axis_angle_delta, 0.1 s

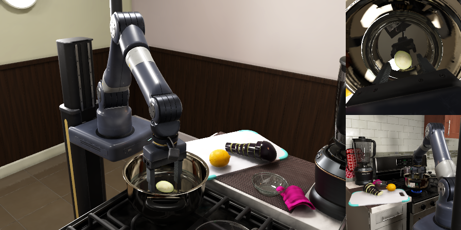R 526 -246 63, 0 0 -100, -34 -94 0, 73. Camera 989 -832 579, -55 74 -38, 80 60 2

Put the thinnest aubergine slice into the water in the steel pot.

position: 0.0 0.0 2.6; rotation: -0.31 -0.95 0.00 0.1
